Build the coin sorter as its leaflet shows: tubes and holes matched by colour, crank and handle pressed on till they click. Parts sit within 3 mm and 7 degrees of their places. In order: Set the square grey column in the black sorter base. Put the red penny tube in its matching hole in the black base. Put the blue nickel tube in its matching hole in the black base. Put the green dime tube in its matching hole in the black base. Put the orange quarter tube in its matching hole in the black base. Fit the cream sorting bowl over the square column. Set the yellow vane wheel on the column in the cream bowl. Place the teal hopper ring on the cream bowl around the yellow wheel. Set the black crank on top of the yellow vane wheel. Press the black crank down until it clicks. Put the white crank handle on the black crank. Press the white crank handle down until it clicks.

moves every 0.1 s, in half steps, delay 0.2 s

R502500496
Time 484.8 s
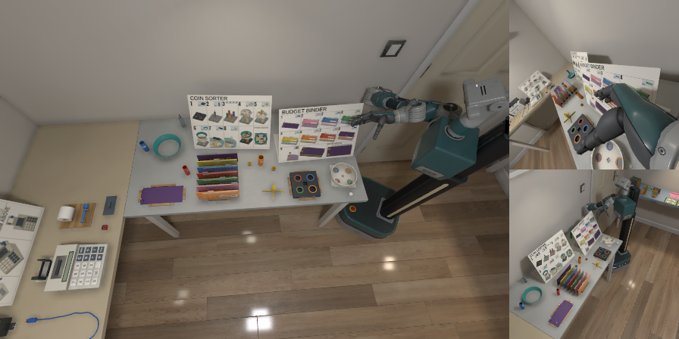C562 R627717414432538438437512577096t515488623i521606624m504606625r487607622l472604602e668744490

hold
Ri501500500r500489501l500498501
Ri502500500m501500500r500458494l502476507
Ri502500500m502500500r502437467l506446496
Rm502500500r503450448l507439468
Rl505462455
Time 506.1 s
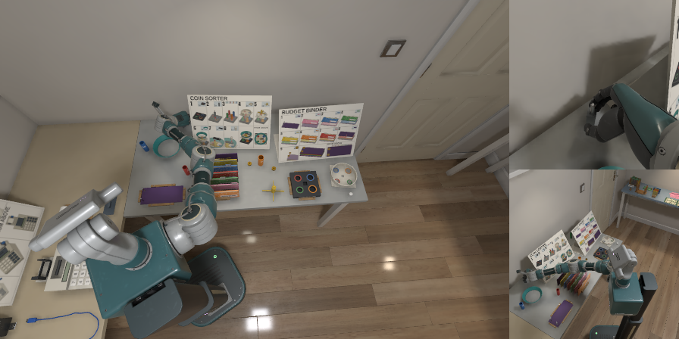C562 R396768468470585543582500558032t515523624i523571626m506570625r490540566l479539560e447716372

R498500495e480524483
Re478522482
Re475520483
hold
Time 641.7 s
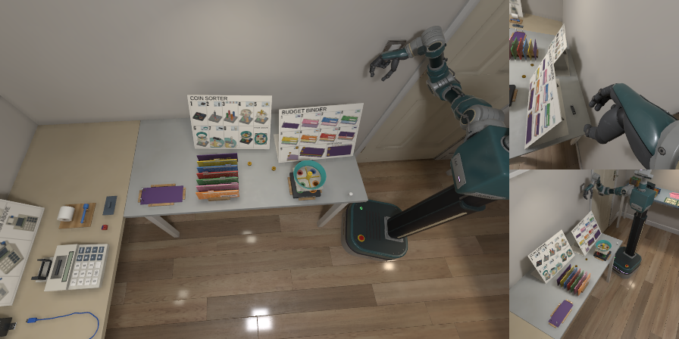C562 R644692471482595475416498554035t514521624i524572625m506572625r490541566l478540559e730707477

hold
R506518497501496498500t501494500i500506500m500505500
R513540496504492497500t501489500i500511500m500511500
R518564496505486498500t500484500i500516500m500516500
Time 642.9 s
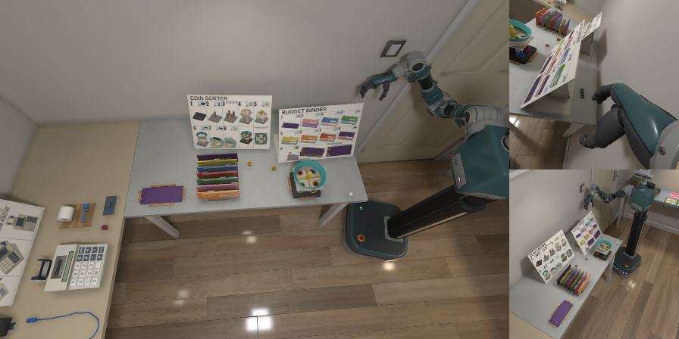C562 R652727471496599484402499519075t515502624i524592625m506592625r490541566l478540559e738730462

R503590504514468498500
R497594505514470498500
R490596506512470499500
R477594510511476501500
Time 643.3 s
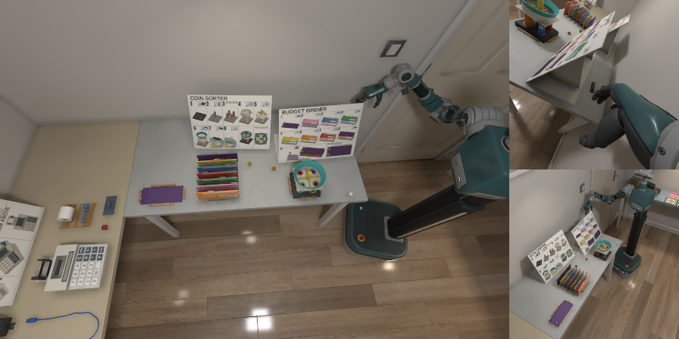C562 R653746473501600493400501495075t515502624i524592625m506592625r490541566l478540559e743735456

R463586515508482502500
R445568514
R430548513
R427528510502500501500
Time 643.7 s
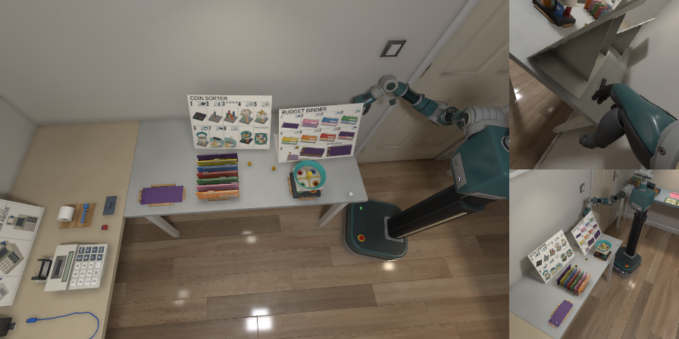C562 R647765476501600499402501479075t515502624i524592625m506592625r490541566l478540559e742738454

R434512506
R438504502
R437502499
R437502496
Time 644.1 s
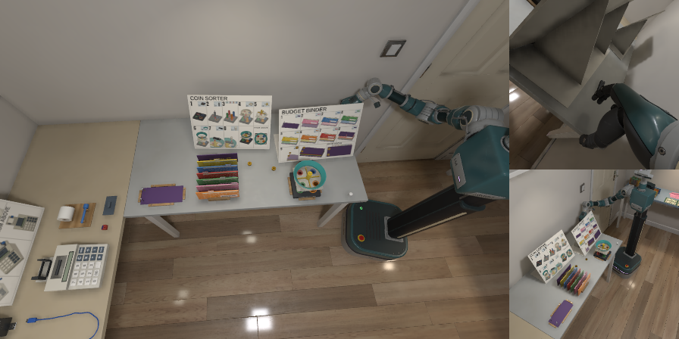C562 R631771478501600499402501478075t515502624i524592625m506592625r490541566l478540559e729739457

R435500495
R436500494
R438498493
R446498495
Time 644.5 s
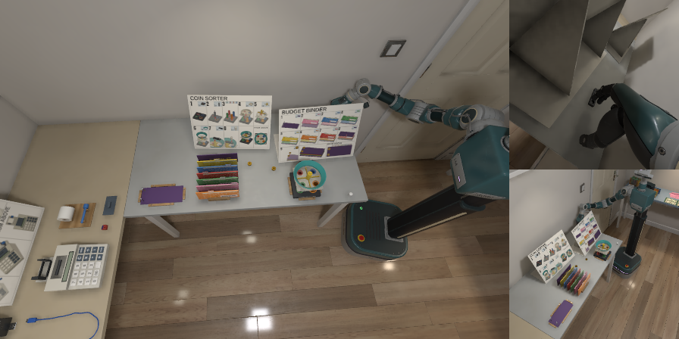C562 R617772478501600499402501478075t515502624i524592625m506592625r490541566l478540559e716738458

R455498495
R475498496
hold
hold
